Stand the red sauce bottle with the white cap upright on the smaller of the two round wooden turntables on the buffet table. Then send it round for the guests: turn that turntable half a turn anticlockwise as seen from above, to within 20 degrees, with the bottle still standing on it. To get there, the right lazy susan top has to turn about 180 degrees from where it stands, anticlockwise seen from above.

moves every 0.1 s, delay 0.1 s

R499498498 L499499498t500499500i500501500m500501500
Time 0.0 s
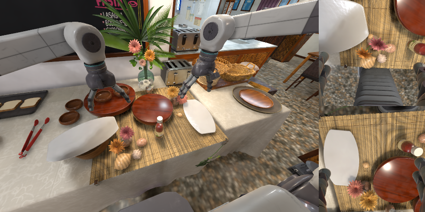C544 R543571349500600500405500470126t500425646i512574647m488574647e609494283 L449578332500600500595500530126t500575645i512426647m488426647e382531266

L505501499501502500500t500494500i500506500m500506500
L513504501503506500500t500488500i500512500m500512500
R500499499 L524509503504510500500t500488500i500512500m500512500
L536514504504512500500t500490500i500511500m500511500
L543518505505513499500t500493500i500511500m500511500
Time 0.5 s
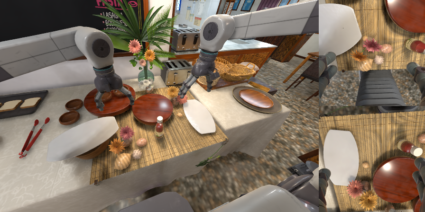C544 R543571349500600500405500470126t500425646i512574647m488574647e609494283 L457581334500600504598499520108t500563646i512438647m488438647e385531269

L546519506506514499500t500495500i500511500m500511500
L546519506507515499500t500495500i500511500m500511500
L547520505507516499500t500494500i500511500m500511500
L546519505507516499500t500493500i500511500m500511500
L544518506507516500500t500492500i500511500m500511500
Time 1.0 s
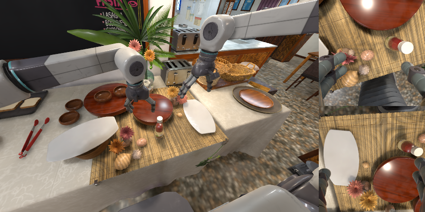C544 R543572349500600500405500470126t500425646i512574647m488574647e609494283 L482593338503599514600498491083t500554646i512454647m488454647e399536279

L540517505506515500500t500491500i500505500m500505500e528507513
L534514504506514499500t500491500i500504500m500504500e523506510
L525510502505512499500t500491500e515506506
L516506501504510499500t500502500
L508502500503506499500t500494499i500508499m500508499
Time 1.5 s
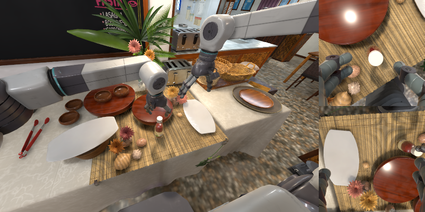C544 R543572349500600500405500470126t500425646i512574647m488574647e608494283 L501601341508597522594500466063t500542646i512462647m488462647e411539285

L503501499t500497500i500501500m500501500
hold
Lt500498500
hold
hold
L498498498
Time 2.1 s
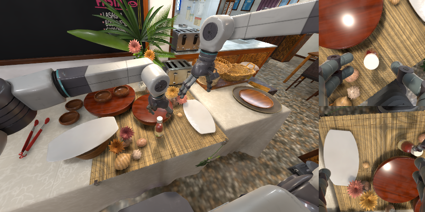C544 R543572349500600500405500470126t500425646i512574647m488574647e608494283 L503602341510597524593500462058t500538646i512464647m488464647e413540286

L498497497
hold
L499497498
hold
hold
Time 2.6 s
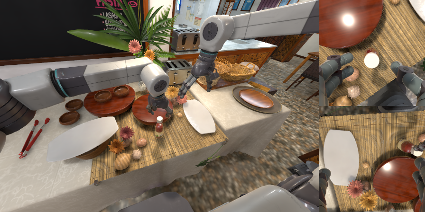C544 R543572349500600500405500470126t500425646i512574647m488574647e608494283 L502601341510597524593500462058t500538646i512464647m488464647e412540285

L500507498t500498500i500502500m500502500
L500515498500501500500t500495500i500505500m500505500
L500522498499501501500t500495500
L500524499t500499500i500501500m500501500
L500521499t500494499i500505499m500505499
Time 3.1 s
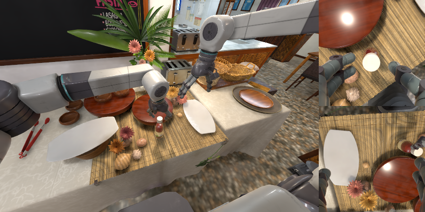C544 R543572349500600500405500470126t500425646i512574647m488574647e608494283 L503609341509597523592500462050t500534646i512467647m488467647e413542286

L500513498t500498500i500502500m500502500
L499505498t500495499i500504499m500504499
Lt500501500i500499500m500499500
Lt500501500i500499500m500499500
Lt500498500i500502500m500502500
Lt500492500i500509500m500509500
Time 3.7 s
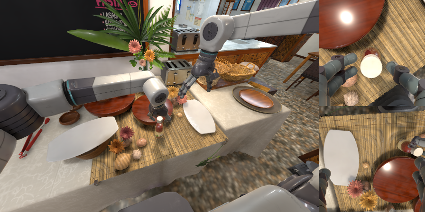C544 R543572349500600500405500470126t500425646i512574647m488574647e608494283 L503614341509597523592500462045t500532645i512469646m488469646e413546286

Lt500489500i500512500m500512500
Lt500489500i500512500m500512500
Lt500497500i500501500m500501500
Lt500493498i500504499m500504499
Lt500484493i500511495m500511495
Lt500475488i500520492m500520492
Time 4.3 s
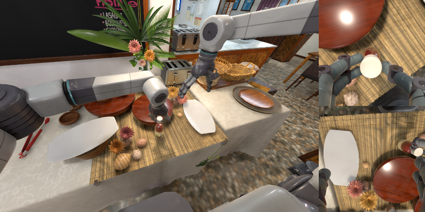C544 R543572349500600500405500470126t500425646i512574647m488574647e608494283 L503614341509597523592500462025t500521645i512479647m488479646e413546286

Lt500477489
Lt500476489i500520493m500520493
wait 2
L500489498
L500478498
L499464499
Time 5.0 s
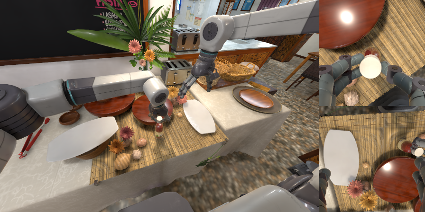C544 R543572349500600500405500470126t500425646i512574647m488574647e608494283 L503613340509597523592500462022t500520644i512481646m488480646e413545286

L499452499
L497447503
L495451510
L491465526
L487484540
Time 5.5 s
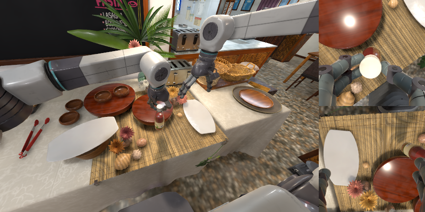C544 R543572349500600500405500470126t500425646i512574647m488574647e608494283 L502590343509597523592500462022t500520644i512481646m488480646e413536285

L484495547
L483498548
L483499547
L484501545
L488507535
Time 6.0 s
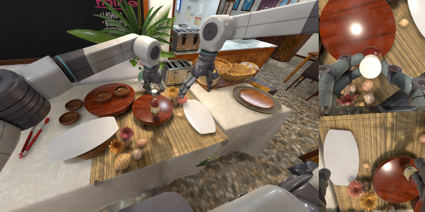C544 R543572349500600500405500470126t500425646i512574647m488574647e608494283 L494587368509597522592500462022t500520644i512481646m488480646e423538287

L491512525
L494513514
L497512504
L499505499
L499500498
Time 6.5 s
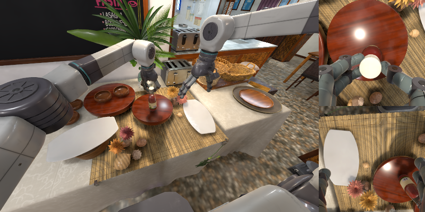C544 R543572349500600500405500470126t500425646i512574647m488574647e608494283 L490594381509597522592500461022t500520644i512481646m488481646e431543289

hold
hold
hold
L499498498
L499500498
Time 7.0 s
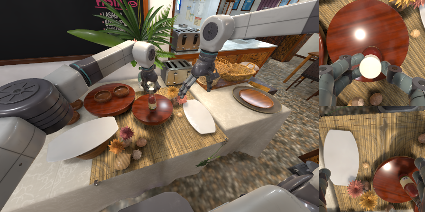C544 R543572349500600500405500470126t500425646i512574647m488574647e608494283 L490594381509597523592500462022t500520644i512481646m488481646e431543289

L499502498
L499503497
L499503497t500477490i500520492m500520492
L499497498
hold
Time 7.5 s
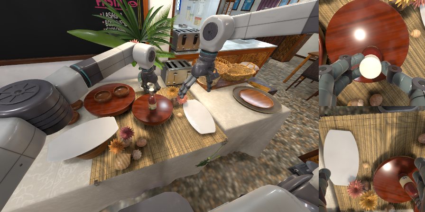C544 R543572349500600500405500470126t500425646i512574647m488574647e608494283 L490596381509597523592500461022t500520644i512481646m488481646e431544289

hold
hold
hold
hold
L499499498t500487495i500511496m500511496
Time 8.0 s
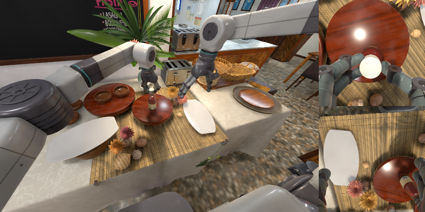C544 R543572349500600500405500470126t500425646i512574647m488574647e608494283 L490596381509597523592500462022t500520644i512481646m488481646e431544289

Lt500499500i500501500m500501500
Lt500501500i500499500m500499500
Lt500501500i500498500m500498500
Lt500501500i500498500m500498500
Lt500502500i500498500m500497500
Lt500503500i500497500m500497500
hold
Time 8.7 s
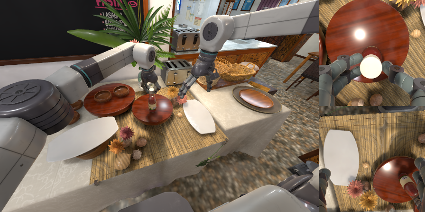C544 R543572349500600500405500470126t500425646i512574647m488574647e608494283 L490596381509597523592500462029t500524645i512478646m488477646e431544289

Lt500502499
hold
L499494498t500505500i500495500m500495500
L499486498t500506501i500494500m500494500
L496475500501500499500
L490467505504500498500
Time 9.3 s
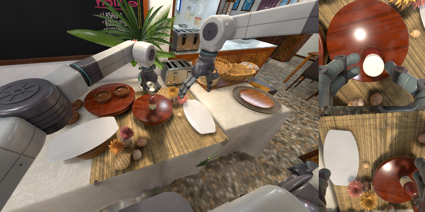C544 R543572349500600500405500470126t500425646i512574647m488574647e608494283 L489593381509597523592500462040t500529645i512473647m488472646e432543289

L481471513506500498500i500498500
L469487522507500497500m500499500
L464504527508500496500t500495500i500505500m500505500
L463518528509499496500t500490500i500511500m500511500
L469529523510499496500t500488500i500512500m500512500
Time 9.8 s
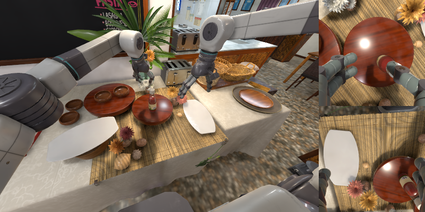C544 R543572349500600500405500470126t500425646i512574647m488574647e608494283 L478584391514594533592500462044t500531645i512470647m488470646e426541289

L478538515510500496500t500488500i500512500m500512500
L486545508509500496500t500489500i500511500m500511500
L492548503508500497500t500494499i500505499m500505499
L496548500506500498500t500499500i500501500m500501500
L498549499t500499500i500502500m500501500
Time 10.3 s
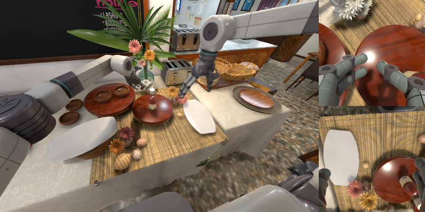C544 R543572349500600500405500470126t500425646i512574647m488574647e609494283 L467606400520586547593500462012t500515645i512486647m488486646e415554287

L500544498502500499500t500490496i500508497m500508497
L500537498t500499500i500501500m500501500
L499527498t500498499i500502499m500502499
L500519498t500494497i500506498m500505498
L499511498t500501501i500499501m500499501
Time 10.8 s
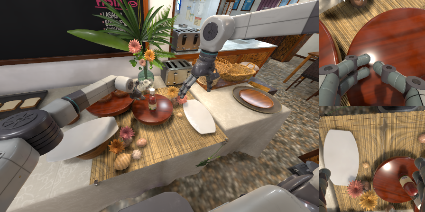C544 R543572349500600500405500470126t500425646i512574647m488574647e609494283 L467629400521584550593500462005t500511644i512489646m488489645e415566286

Lt500496499i500503499m500503499
L499499498t500493497i500506498m500506498
Lt500502501i500499501m500498501
Lt500506503i500496502
L499500498m500495503
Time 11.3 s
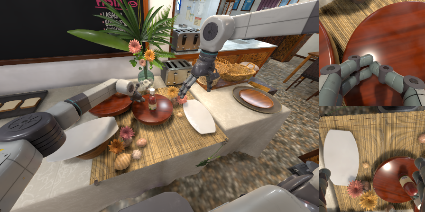C544 R543572349500600500405500470126t500425646i512574647m488574647e609494283 L467633400521584550593500462000t500505642i512494644m488494644e416568286

L499503498t500504502
L500504498
L500503498
L499504495
L498504489
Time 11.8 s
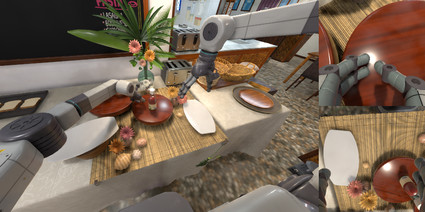C544 R543572349500600500405500470126t500425646i512574647m488574647e609494283 L467634400521584551593500462006t500512645i512489646m488489646e416568286

L498503482
L499503474m500499501
L502503466
L508503459
L515503457
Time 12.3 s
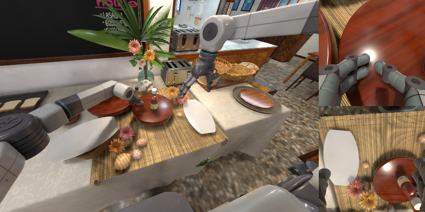C544 R543572349500600500405500470126t500425646i512574647m488574647e609494283 L466634390520583551593501462007t500512645i512489646m488488646e404565282

L524503458
L531503462
L538503468
L542503476m500501501
L546502484
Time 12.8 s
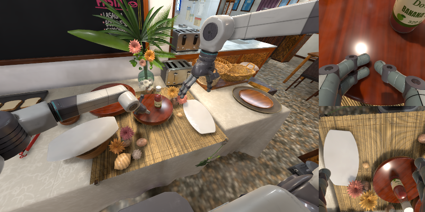C544 R543572349500600500405500470126t500425646i512574647m488574647e609494284 L479634371520584551593500462006t500512645i512489646m488490646e399561281

L547502493m500498502
L546502502
L545502509m500496502
L541503517m500495502
L535503522
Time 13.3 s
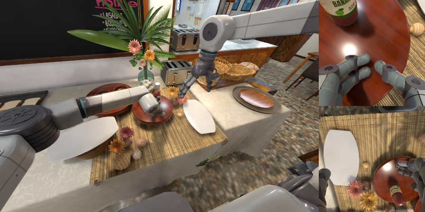C544 R543572349500600500405500470126t500425646i512574647m488574647e608494284 L504634370521584551593500462005t500512645i512489646m488491646e417562287

L527503525m500496502
L520502524
L514502521m500497502
L509502516
L505502511
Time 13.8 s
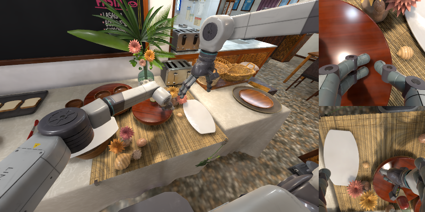C544 R543572349500600500405500470126t500425646i512574647m488574647e608494283 L517633383520584550593500462007t500512645i512489646m488487647e439566289

L503502506m500499501
Lm500500501
L501502499
Lm500501500
Lm500502500
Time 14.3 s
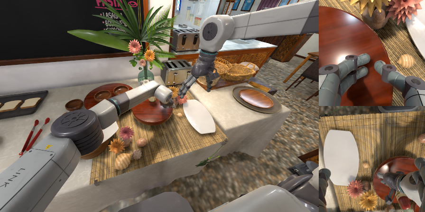C544 R543572349500600500405500470126t500425646i512574647m488574647e608494283 L519633387520584551593500462008t500512645i512489646m488486647e445567289

L500503498
L499499497m500502500
L498492496m500503500
L493481494
L485470489m500501499
L477466483t500505500i500495500m500495499
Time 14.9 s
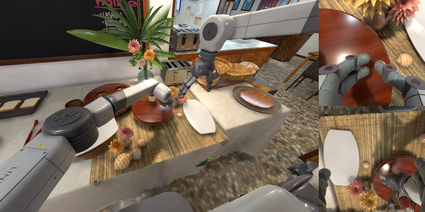C544 R543572349500600500405500470126t500425646i512574647m488574647e608494283 L517628385521584551593500462006t500512645i512489646m488489647e441564289

L471467479t500510500i500489500m500489499
L468471477t500515500i500484500m500484500
L466472476t500518500i500482500m500482500
L467474476t500519500i500481500m500481500
L468475477t500519500i500481500m500481500
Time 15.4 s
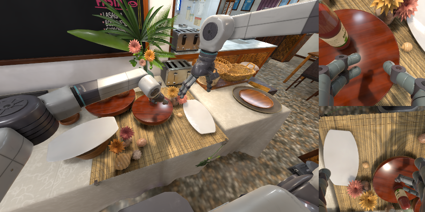C544 R543572349500600500405500470126t500425646i512574647m488574647e608494283 L501613375521583551593500462040t500529646i512472647m488473647e417554288

L470477479t500519500i500481500m500480500
L475481482t500519500i500481500m500480500
L481485486t500519500i500481500m500480500
L486489490t500519500i500481500m500481500
L492493493t500519500i500481500m500483500
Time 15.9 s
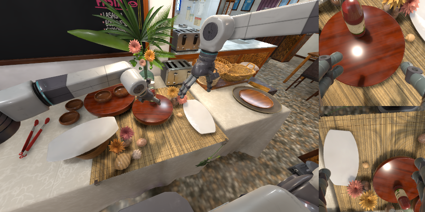C544 R543572349500600500405500470126t500425646i512574647m488574647e609494283 L488603365521584551593500462097t500558646i512444647m488444647e400548281

Li500489500m500485499
Li500491500
L499499499t500504500i500496500m500496500
Lt500502499
hold
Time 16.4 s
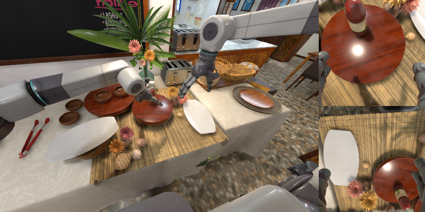C544 R543572349500600500405500470126t500425646i512574647m488574647e609494283 L486602364521584550593500462126t500575646i512426647m488426646e398547280

hold
hold
hold
hold
hold
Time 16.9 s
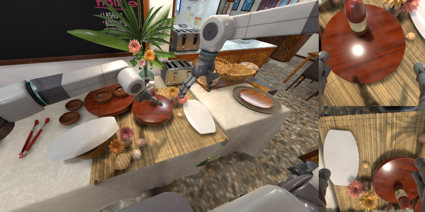C544 R543572349500600500405500470126t500425646i512574647m488574647e609494283 L486602364521584550593500462126t500575645i512426647m488426647e398547280

hold
hold
hold
hold
hold
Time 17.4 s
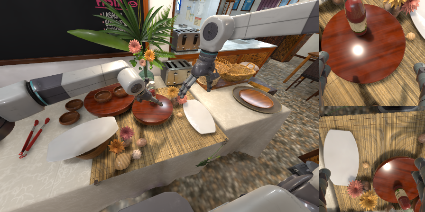C544 R543572349500600500405500470126t500425646i512574647m488574647e609494283 L486602364521584550593500462126t500575645i512426647m488426647e398547280

done
